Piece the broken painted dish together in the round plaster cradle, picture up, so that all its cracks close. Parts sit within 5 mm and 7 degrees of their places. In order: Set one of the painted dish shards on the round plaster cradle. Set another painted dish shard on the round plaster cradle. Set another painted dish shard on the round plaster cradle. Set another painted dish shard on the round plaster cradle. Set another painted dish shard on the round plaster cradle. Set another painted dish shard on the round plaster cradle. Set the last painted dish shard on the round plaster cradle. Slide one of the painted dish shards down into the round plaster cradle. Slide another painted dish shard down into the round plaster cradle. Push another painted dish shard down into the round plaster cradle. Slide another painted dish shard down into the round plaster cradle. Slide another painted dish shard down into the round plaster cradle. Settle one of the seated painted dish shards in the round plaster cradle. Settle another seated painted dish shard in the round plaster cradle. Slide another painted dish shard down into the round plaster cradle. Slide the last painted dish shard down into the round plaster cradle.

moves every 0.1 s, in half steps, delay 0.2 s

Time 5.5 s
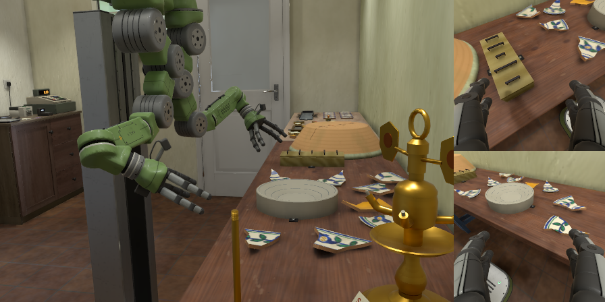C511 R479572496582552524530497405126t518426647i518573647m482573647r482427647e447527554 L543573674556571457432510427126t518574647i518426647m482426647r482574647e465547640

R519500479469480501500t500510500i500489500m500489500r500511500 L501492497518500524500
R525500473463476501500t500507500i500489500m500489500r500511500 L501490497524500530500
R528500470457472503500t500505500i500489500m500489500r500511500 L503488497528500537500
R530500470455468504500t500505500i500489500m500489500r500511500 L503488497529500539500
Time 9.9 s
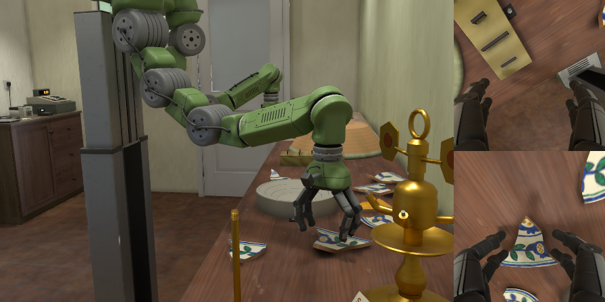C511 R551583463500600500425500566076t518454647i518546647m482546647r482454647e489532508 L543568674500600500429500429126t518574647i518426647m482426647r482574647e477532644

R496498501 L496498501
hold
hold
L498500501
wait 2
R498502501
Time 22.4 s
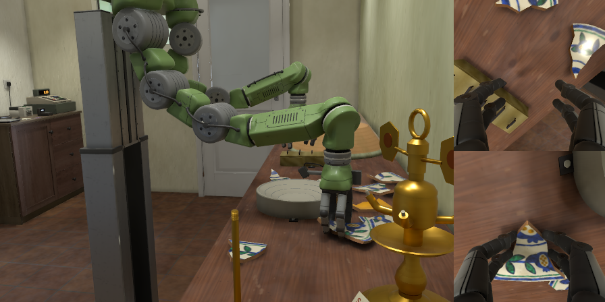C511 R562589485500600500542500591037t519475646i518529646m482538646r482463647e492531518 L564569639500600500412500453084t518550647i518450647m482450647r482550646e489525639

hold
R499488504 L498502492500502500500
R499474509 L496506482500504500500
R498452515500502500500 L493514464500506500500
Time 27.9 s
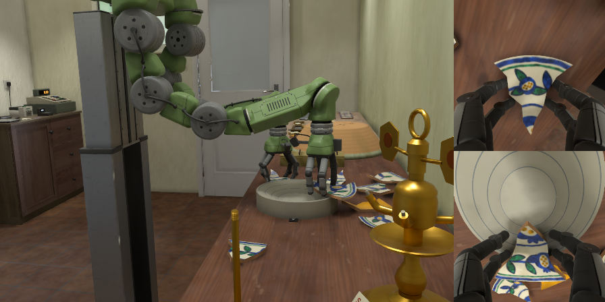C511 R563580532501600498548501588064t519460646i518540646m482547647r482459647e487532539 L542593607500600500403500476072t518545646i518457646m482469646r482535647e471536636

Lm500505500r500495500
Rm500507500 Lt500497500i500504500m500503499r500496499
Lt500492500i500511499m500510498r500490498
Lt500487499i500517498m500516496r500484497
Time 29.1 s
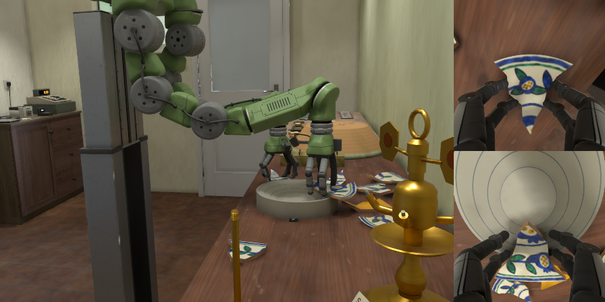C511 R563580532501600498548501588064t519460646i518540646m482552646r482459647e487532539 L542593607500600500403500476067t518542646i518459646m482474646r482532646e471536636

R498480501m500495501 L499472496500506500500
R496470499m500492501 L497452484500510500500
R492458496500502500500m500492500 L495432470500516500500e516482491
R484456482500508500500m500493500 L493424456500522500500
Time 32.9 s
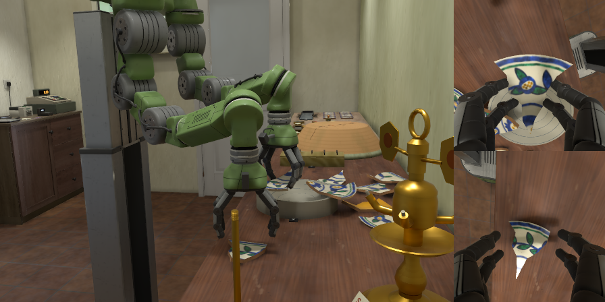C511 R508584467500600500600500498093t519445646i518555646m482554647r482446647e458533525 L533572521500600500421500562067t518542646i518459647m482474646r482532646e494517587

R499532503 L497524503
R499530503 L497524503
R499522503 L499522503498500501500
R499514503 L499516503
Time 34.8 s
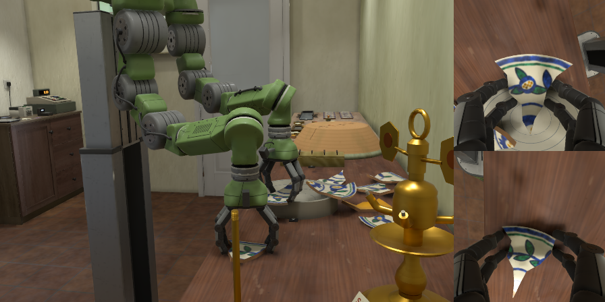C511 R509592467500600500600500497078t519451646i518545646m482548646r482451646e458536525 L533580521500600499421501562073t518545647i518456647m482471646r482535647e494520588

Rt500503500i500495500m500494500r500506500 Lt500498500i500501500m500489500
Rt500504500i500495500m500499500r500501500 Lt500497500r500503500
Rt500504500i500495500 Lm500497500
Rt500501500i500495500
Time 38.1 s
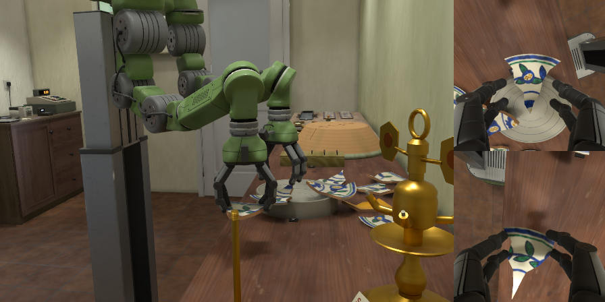C511 R508569467500600500600500497060t518458647i518535646m482543647r482455646e459525524 L533569521500600499421501562075t518545647i518454647m482455647r482545647e494515588

B523504473
B535505458
B543505448
L510504499 B547506444
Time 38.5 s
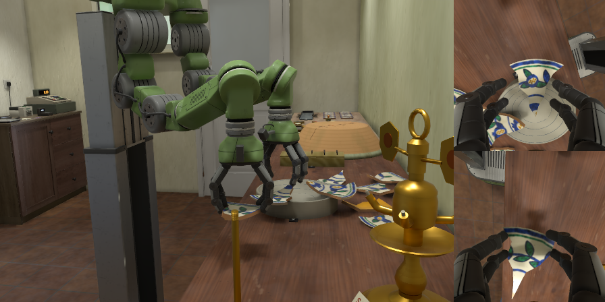C511 R506568461501600500599499490060t518458647i518535646m482543647r482455646e463525521 L535568513500600498426501567075t518545647i518454647m482455647r482545647e502515583

B545506446
B539505453
B529503465
B515502481
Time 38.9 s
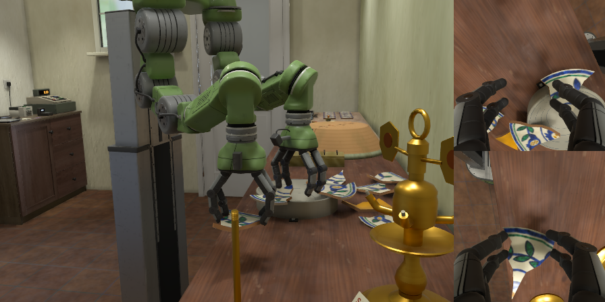C511 R506570448500600500597500474060t518458647i518535646m482543647r482455646e470525516 L542569495499600499437500578075t518545647i518454647m482455647r482545647e519515570

hold
L494494508500500500500
L496496508
hold
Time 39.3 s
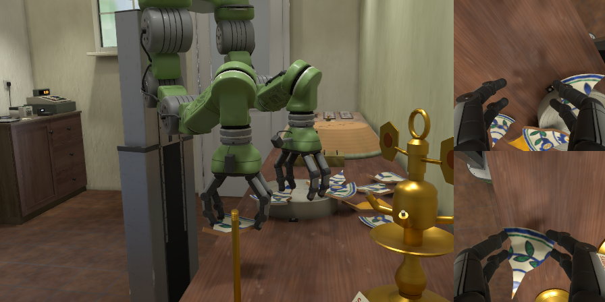C511 R503569446500600500596500471060t518458647i518535646m482543647r482455646e471525515 L541569492499600499440500580075t518545647i518454647m482455647r482545647e521515567

hold
hold
hold
hold
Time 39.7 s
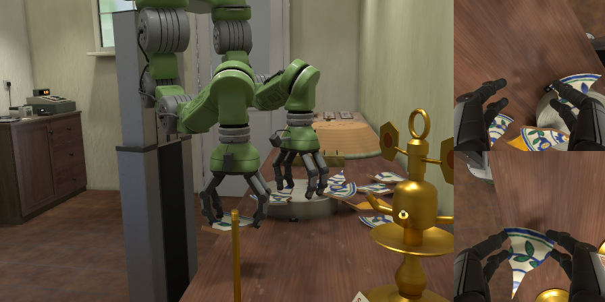C511 R504569446500600500596500471060t518458647i518535646m482543647r482455646e471525514 L542569492499600499440500580075t518545647i518454647m482455647r482545647e522515566

hold
hold
R509498510 L507498510500502500500t500506500i500495500m500494500r500506500
R520498517500502500500 L519500521500504500500t500511500i500489500m500488500r500512500
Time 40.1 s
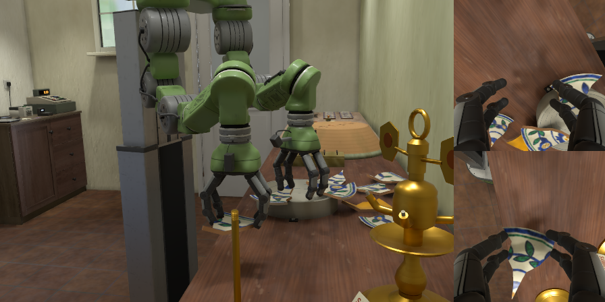C511 R503569447500600500596500471060t518458647i518535646m482543647r482455646e471525514 L541569492499600499440500580075t518545647i518454647m482455647r482545647e521515567

R537498532500506500500 L533500538500510500500t500515500i500485500m500484500r500516500
R553498548500508500500 L545500557500514500500t500514500i500483500m500483500r500517500
R569496560500510500500 L558498572500516500500t500513500i500486500m500487500r500513500
R578498568499510498500 L568498581500520500500
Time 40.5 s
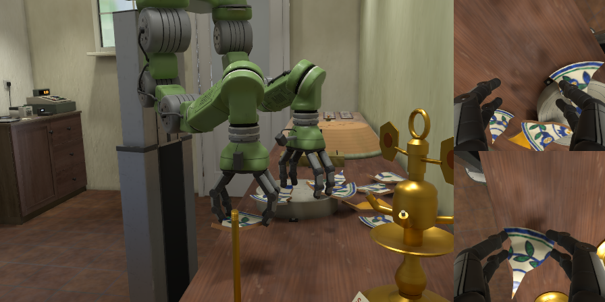C511 R511569452500600500595500467060t518458647i518535646m482543647r482455646e472524517 L548569499499600499445500584106t518561647i518439647m482439647r482561647e524518572

R583498570499510498500 L570498583500522500500
R583498570502512499500e522500510 L572500582502520499500m500499500r500501500
R579498572502512499500e524508509 L571500580502520499500e513508521
R574498575501510497500 L571500580502522499500
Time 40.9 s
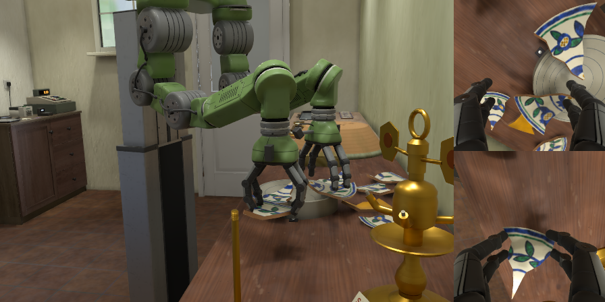C511 R529569467500600500591500460060t518458647i518535646m482543647r482455646e476523521 L563569516499600499459501591123t518569647i518430647m482431647r482569647e528522584

R570496581499510498500 L572498582499522498500
R562498585499512498500 L569498585499520498500
R556498591501512497500 L569498585502520499500
R551498595502512499500 L571500585502520499500
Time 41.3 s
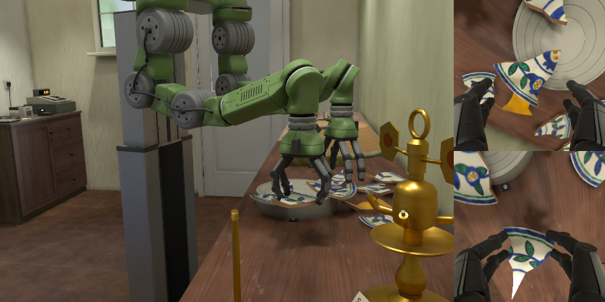C511 R544569484501600499588499452060t518458647i518535646m482543647r482455646e479522524 L579569534499600499474501597123t518569647i518430647m482431647r482569647e531525593

R549498596502510499500 L571500580501520497500
R547498596501510497500 L571504580501520497500
R543498597501512497500 L570506581502522499500
R543500597502512499500 L570508581500522500500
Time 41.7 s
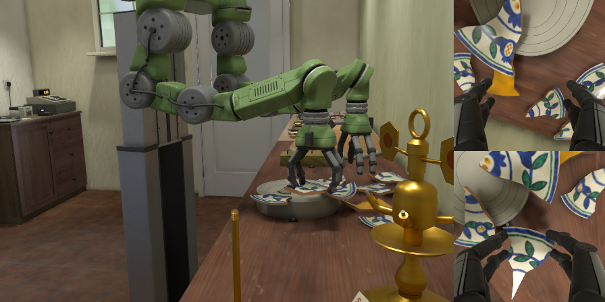C511 R555569505501600500583499445060t518458647i518535646m482543647r482455646e482520529 L594569551499600499489501599123t518569647i518430647m482431647r482569647e536526599

R546498599502510499500 L570514581499520498500
R546498599501510497500 L569520579501520497500
R543500597501512497500i499488499m499482498r499519498 L569522579501520497500
R543500596502512499500 L568522577501520497500
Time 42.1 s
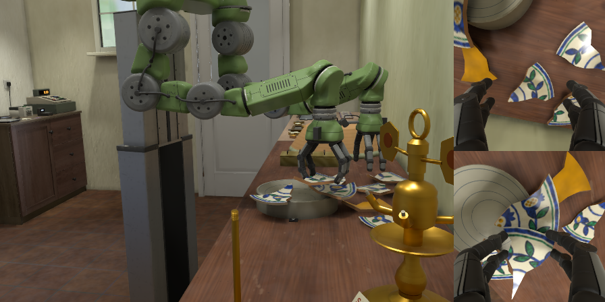C511 R565569526501600500578499438060t518458647i518535646m482543647r482455646e488517533 L610573569499600499505501600123t518569647i518430647m482431647r482569647e543528604

R540502588502510499500 L566524578501522497500
R535504579501508497500 L566524576501522497500
R526504563501506497500 L560522571499518498500
R519504548502506499500 L553520563499516498500
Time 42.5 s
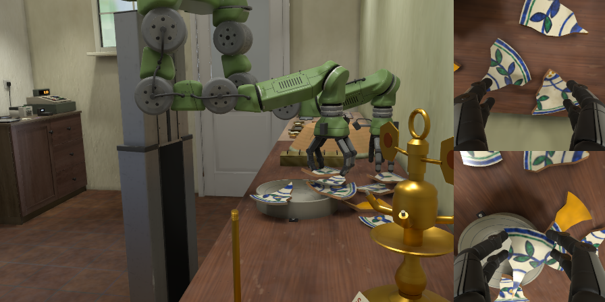C511 R574570545502600500573499432061t518459647i518535647m482543647r482455646e496515539 L625578586499600500521501598123t518569647i518430647m482431647r482569647e552529609

R512504532 L543516551501514497500
R505502517499502498500 L533510538501512497500
R500500506 L520506523501508497500
L511502513501504497500
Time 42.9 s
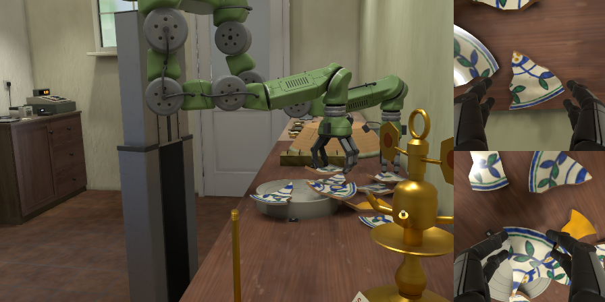C511 R578571553502600500571499430060t518459647i518535647m482543647r482455646e500514542 L635582598499600499532501595123t518569647i518430647m482431647r482569647e560528613

R497498499502500499500 L504500505
hold
hold
hold
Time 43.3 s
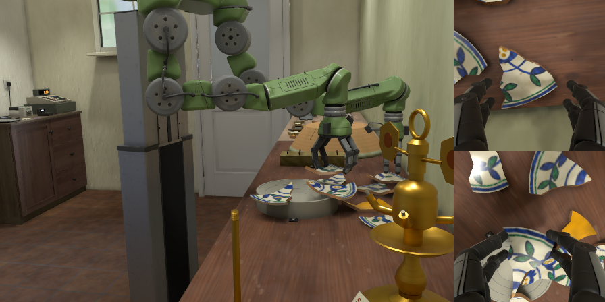C511 R578571554502600500571499429060t518459647i518535647m482543647r482455646e500514542 L637583600500600500533500594123t518569647i518430647m482431647r482569647e561528614

hold
R495498497 L495496497
L494496495
hold
R497498497i499487498m499481498r499519498
L497498499
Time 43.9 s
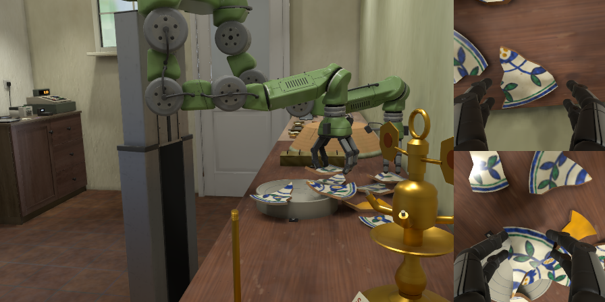C511 R578571553502600500571499429060t518459647i518535647m482543647r482455646e500514542 L637583599500600500533500594123t518569647i518430647m482431647r482569647e561528613

hold
R498500501 L497500499
R497504499 L497504499
R497510499 L497514497
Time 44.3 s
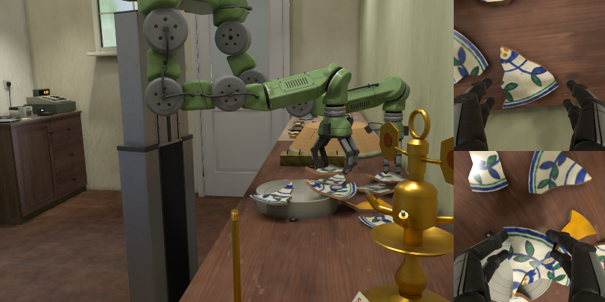C511 R578571553502600500571499429060t518459647i518535647m482543647r482455646e500514542 L637583599500600500533500594123t518569647i518430647m482431647r482569647e561528613

R497518497 L496524495
R499524496501500497500 L496532495
R499524496 L497532497500498500500
R497522499 L496528499
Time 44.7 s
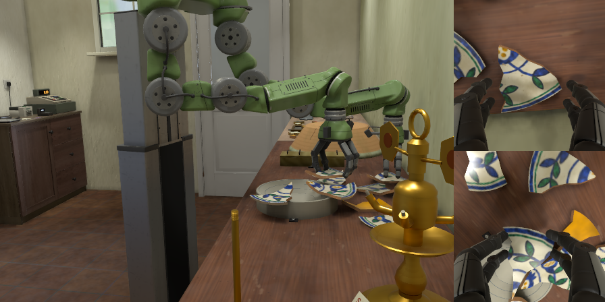C511 R578575553503600501571499429060t518459647i518535647m482543647r482455646e499516541 L637588598500600500533500594123t518569647i518430647m482431647r482569647e561529613

R496518499 L496518499
R497512499 L498508501
R497508499 L497502499
hold
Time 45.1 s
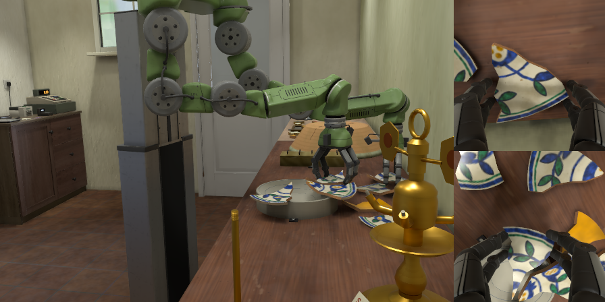C511 R578579553503600501571498429060t518459647i518535647m482543647r482455646e499518541 L637593598500600500532500595123t518569647i518430647m482431647r482569647e561530613

hold
R498500501
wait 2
R500500500t500505499i499493499m499490499r499509499 Lt500495500i500504500m500505500r500495500
Rt500499500i500499500m500499500r500500501
Ri500501500m500501500r500499500 Lt500495500i500504500
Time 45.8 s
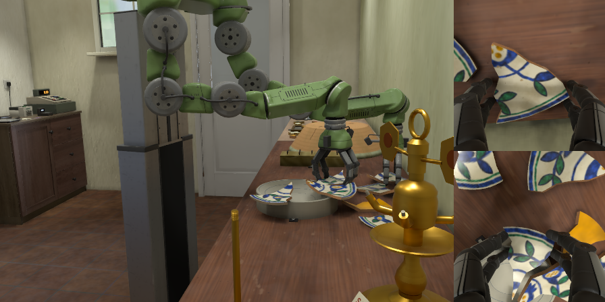C511 R578580553503600501571499430061t518458646i518535647m482543647r482455646e499518541 L637593598500600500532500595121t518568647i518431647m482432647r482568647e561530613

Rt500499500i500502500m500502500r500499500 Li500504500m500504500r500495500
Rt500498500i500502500m500502500r500498500 Li500504500m500505500r500495500
Rt500497500i500502500m500502500r500497500 Lt500498500i500504500m500505500r500495500
Rt500496500i500509500m500504500r500494500 Lt500497500i500504500m500505500r500494500
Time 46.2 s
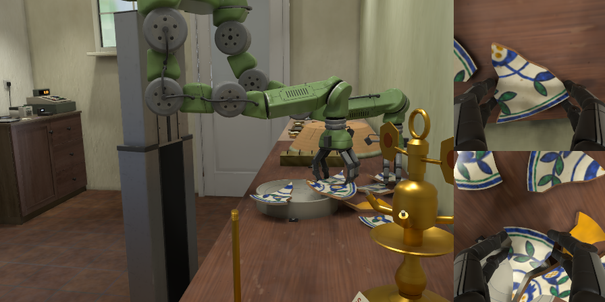C511 R578580553503600501571499430065t518456646i518538647m482546647r482454646e500518541 L637593598500600500532500595111t518564647i518436647m482437647r482563646e561530613

Ri500510500m500503500 Lt500497500i500504500m500505500r500494500
Ri500507500m500501500r500493501 Lt500502500i500505500m500500501r500494500
Rm500498500 Lt500502500i500505500m500499500r500493500
Li500501500r500493501
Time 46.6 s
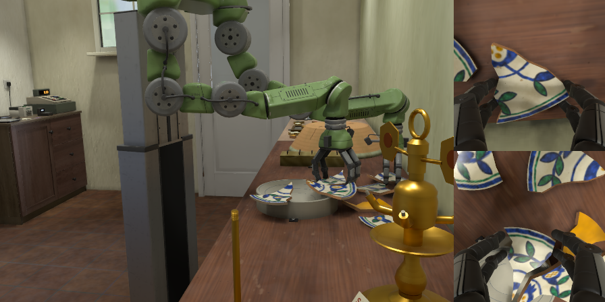C511 R578580553503600501571499429078t518453646i518547647m482549647r482451646e500518541 L637593598500600500532500595108t518563646i518439646m482440646r482559646e561530613

Rr500495500 Lt500494501i500506501m500507501r500492501
Lt500488502i500514502m500515502r500485502
Rr500494500 Lt500485502i500521502m500522502r500479502
Lt500487501m500521501r500480501
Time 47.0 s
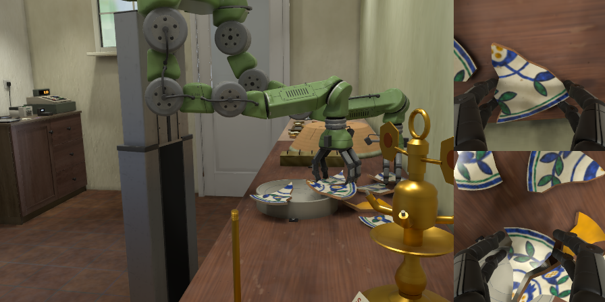C511 R578580553503600501571499429078t518453646i518547647m482547647r482451647e500518541 L637593598500600500532500595105t518562647i518440647m482440647r482556646e561530613

Rr500494499
Lm500519501
hold
hold
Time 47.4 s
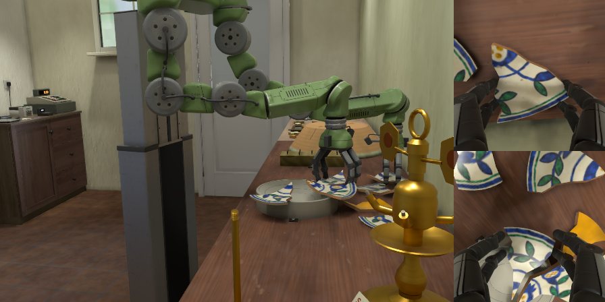C511 R578580553503600501571499429078t518453646i518547647m482547647r482450647e500518541 L637593598500600500532500595103t519561647i518442647m482442647r482556647e561530613

R496496499r500493500 L496498501
R496492499 L496494501500502500500
R498482501r500500499 L495486504500506500500
R498474501r500506500 L493476511500512500500
R497464503r500508500 L484468524500524500500
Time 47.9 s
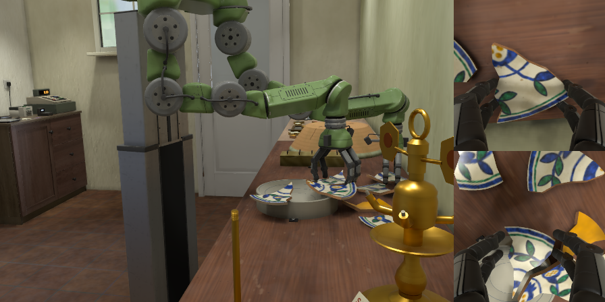C511 R578578553503600501571498429078t518453646i518547647m482547647r482445646e499518541 L636592599500600500534500594103t519561647i518442647m482442647r482555647e560530613

R497456511500498500500 L478462536500536500500
R503462535500492500500 L473460546500546500500
R507472561499488503500t500496500i500504500m500504500r500497500 L472462551500552500500
R510488585499484503500t500491500i500510500m500509500r500491500 L471464555500554500500
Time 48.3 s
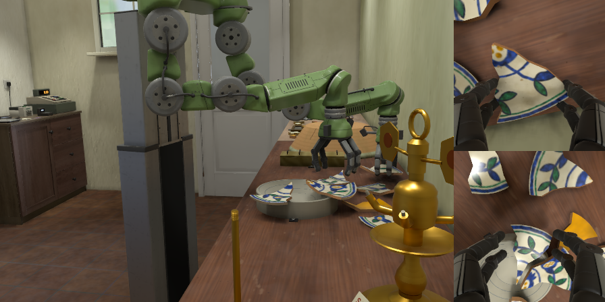C511 R579571556503600501573498431078t518453646i518547647m482547647r482452646e500514543 L632585606500600500556500583103t519561647i518442647m482442647r482555647e556532617

R512500599499480503500t500490500i500510500m500510500r500490500 L473462553500554500500
R512512597501478502500 L472462551501552502500
R511522589500478500500 L472462551503552501500
R508532573500480500500 L473466546502548499500
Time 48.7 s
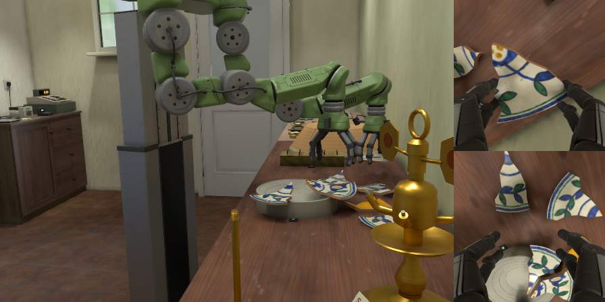C511 R582570576501600500582499442098t518443647i518557647m482557647r482443646e507510552 L627577617500600499584500554103t519561647i518442647m482442647r482555647e551533621

R503538558502482499500m500501500 L477470539500542500500
R502540539502486499500 L481474531501534502500
R502538527500488500500 L485480526501526502500
R500530515500492500500 L489486518501516502500
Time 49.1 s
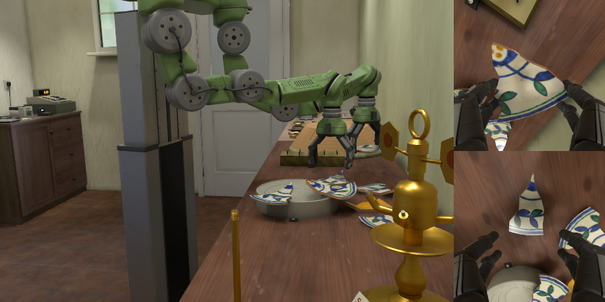C511 R583578590500600500589500454099t518442647i518557647m482558647r482442646e512511559 L622571626500600500597500524103t519561647i518442647m482442647r482555647e548533625

R498520507502496499500e503516503 L492492509500510500500
hold
R497502497 L496496499
hold
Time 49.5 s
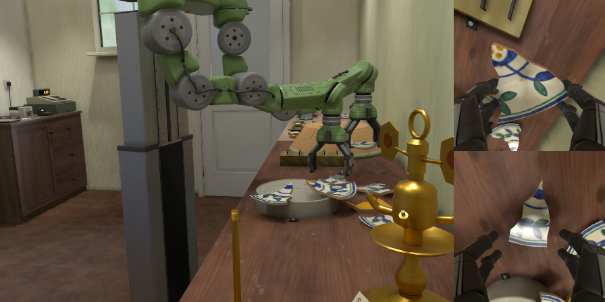C511 R584583592499600500590501457099t518442647i518557647m482558647r482442646e513514560 L621569629500600499599500515103t519561647i518442647m482442647r482555647e548533626

hold
R497504499
R497512499
R497522497499498498500
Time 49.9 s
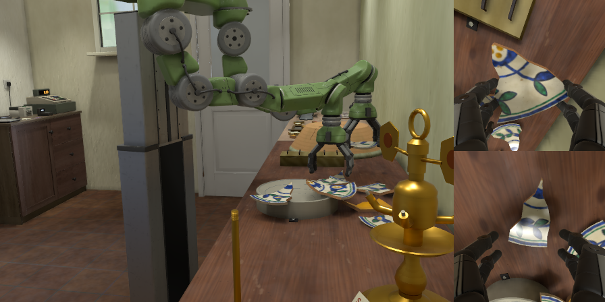C511 R584584592500600500590500457099t518442647i518557647m482558647r482442646e513514560 L621569629500600500599500516103t519561647i518442647m482442647r482555647e548532626

R497528497
R495532497
R497528499
R497520499e504508501 Le497480499
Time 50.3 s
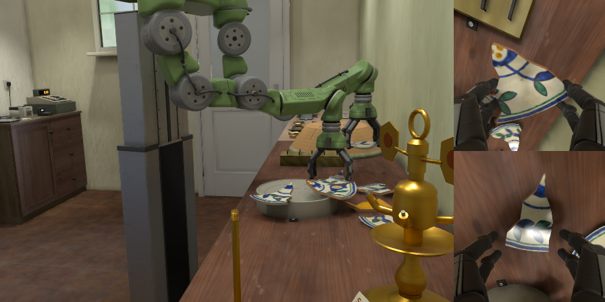C511 R584589591500600500591500458099t518442647i518557647m482558647r482442646e513516560 L621569629500600500599500516103t519561647i518442647m482442647r482555647e548532626

R497510499
hold
R496502499
Ri500501500
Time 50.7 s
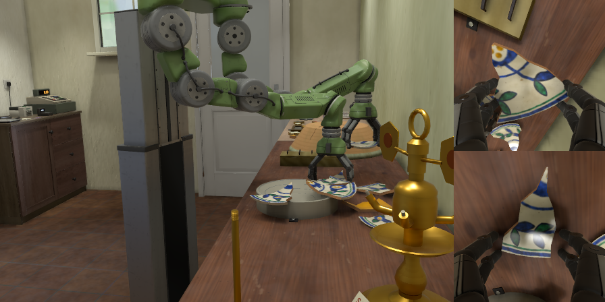C511 R584592591500600500591499458100t518442647i518558647m482558647r482442646e514518560 L621569629500600500599500516103t519561647i518442647m482442647r482555647e547530626

hold
Rt500503500i500498500m500498500r500503500
Rt500505500i500496500m500496500r500506500 Lt499487501i501519501m501519501r501481500
Li501519501m501519501r501481500
Rt500503500i500495500m500495500r500506500 Li501519501m501519501r501482500
Ri500495500m500495500r500506501 Li501519501m501519501r501482501
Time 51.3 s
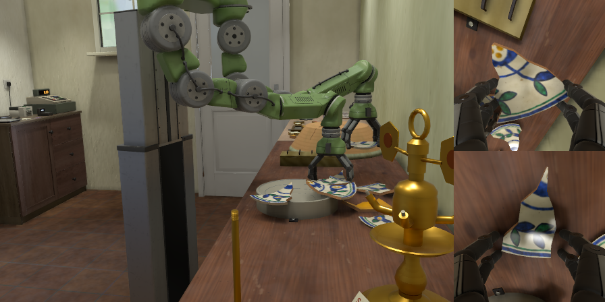C511 R584592591501600500591499458095t518445647i518556647m482556647r482444646e514518560 L621569629500600500599500516103t519561647i518442647m482442647r482555646e547530626

Rt500502500i500495500m500495500r500507501 Li501519501m501519501r501482501
Rt500502500i500495500m500495500 Li501519501m501519501r501482501
Rt500503500i500495500m500495500 Li501519501m501519501r501482500
Ri500494500m500495500 Li501519501m501519501r501482500
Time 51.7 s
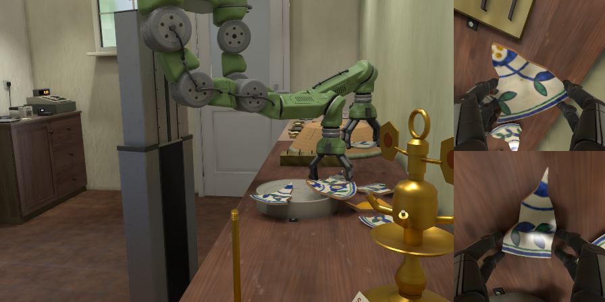C511 R584592591500600500591500458087t518448646i518551646m482551646r482448646e514518560 L621569629500600500599500516103t519561647i518442647m482442647r482555647e547530626

Rt500503500i500494500m500494500r500505500 Li501519501m501519501r501482501
Rt500503500i500494500m500494500r500505500 Li502519501m502519501r501482501
Rt501500500i500499500m500494500r500505500 Li502519501m502519501r502482501
Rt500498500m500495500r500506500 Li502519501m502519501r502482501
Rm500494500 Li502519501m502519501r502482501
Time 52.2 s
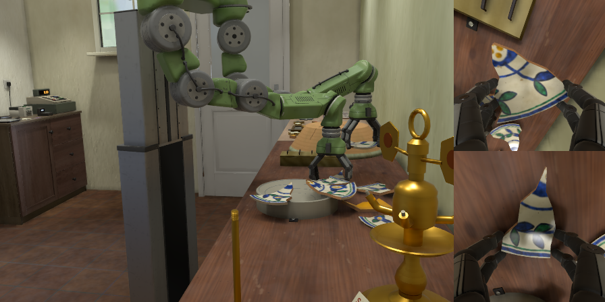C511 R584592591500600500591500458080t518451646i518547646m482545646r482451646e514518560 L621569629500600500599500516103t519561647i518442647m482442647r482555647e547530626

Rr500506500 Li502519501m502519501r502482500
Rm500499500r500506500 Li502519501m502519501r502482500
Li502519501m502519501r502482501
Rr500506500 Li502519501m502519501r502482501
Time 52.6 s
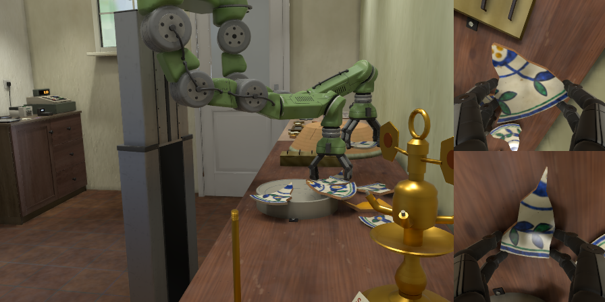C511 R584592591500600500591500458082t518449646i518547646m482542646r482454646e514518560 L621569629500600500599500516103t519561647i518442647m482441647r482555646e547530626

Li502519501m502519501r502482501
Rr500506500 Li502519501m502519501r502482501
Li502519501m502519501r502482501
Rr500506500 Li502519501m502519501r502482500
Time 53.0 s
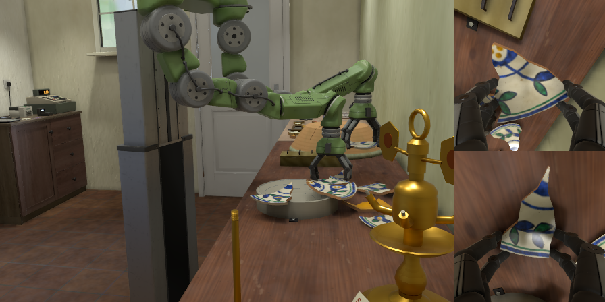C511 R584592591500600500591500458083t518449646i518547646m482543646r482457646e514518560 L621569629500600500599500516103t519561647i518442647m482442647r482555647e547530626

Li502519501m502519501r502482500
Li502519501m502519501r502482501
Rr500505500 Li502519501m502519501r502482501
Li502519501m502519501r502482501
Li502519501m502519501r502482501
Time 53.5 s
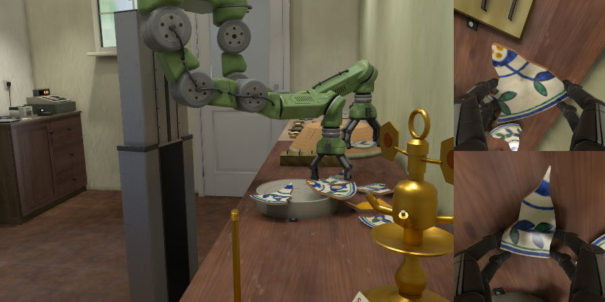C511 R584592591500600500591500458083t518449646i518547646m482543646r482460646e514518560 L621569629500600500599500516103t519561647i518442647m482442647r482555647e547530626

Rr500505500 Li502519501m502519501r502482501
Li502519501m502519501r502482501
Li502519501m502519501r502482500
Rt500507500i500494500m500495500 Li502519501m502519501r502482500
Rt500512500i500487500m500488499r500511499 Lt499486502i502519501m502519501r502482501
Rt500515500i500480499m500481498r500518498 Li502519501m502519501r502482501
Ri500479499m500481498 Li502519501m502519501r502482501
Rt500514499r500513498 Li502519501m502519501r502482500
